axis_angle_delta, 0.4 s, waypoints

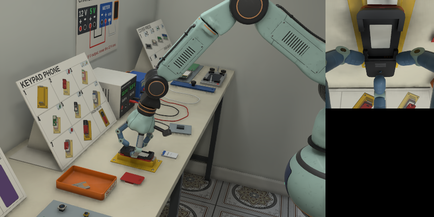R 555 192 40, 25 5 -97, 34 93 14, 41, tips 0 -32 134, 28 18 134, -17 10 128. Base. Camera 17 1185 654, 37 -85 -38, -90 -44 9

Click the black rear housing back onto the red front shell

position: -0.1 0.0 -0.4; rotation: 0.00 1.00 0.02 1.9; gripper: 2.6; thumb: 0.0 1.0 -0.5; index: -0.9 -1.3 -0.6; middle: 0.0 0.0 0.1
base: 0.0 0.0 0.0
